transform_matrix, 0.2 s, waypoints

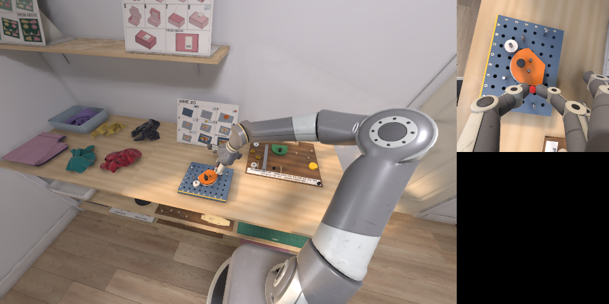R 489 334 129, 3 43 -90, 99 12 9, 7, tips 0 -17 175, 30 95 176, 0 13 178, -30 95 176. Base. Camera 18 174 758, 67 15 -72, 21 -98 0
matrix: -0.150 0.988 0.029 0.489 0.895 0.123 0.429 0.334 0.420 0.090 -0.903 0.129; gripper: 0.007; thumb: 0.000 -0.017 0.175; index: 0.030 0.095 0.176; middle: 0.000 0.013 0.178; ring: -0.030 0.095 0.176
base: 0.000 0.000 0.000

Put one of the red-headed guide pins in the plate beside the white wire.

matrix: -0.314 0.947 -0.061 0.454 0.851 0.309 0.424 0.372 0.421 0.081 -0.904 0.128; gripper: 0.000; thumb: 0.000 -0.009 0.172; index: 0.030 0.094 0.176; middle: 0.000 0.000 0.172
